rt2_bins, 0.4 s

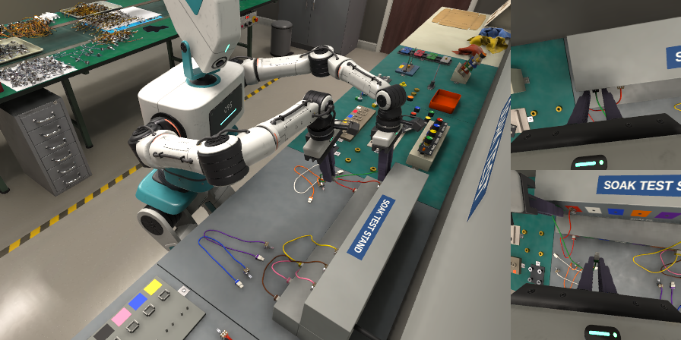R 482 -3 168, 22 20 -95, -18 -95 -24, 11. L 632 129 125, 19 -3 -98, -20 -98 0, 28. Base. Camera 581 -779 820, -30 70 -65, 91 41 2

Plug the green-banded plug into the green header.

0 132 134 122 121 131 128 255 113 139 156 125 130 128 199 128 128 128
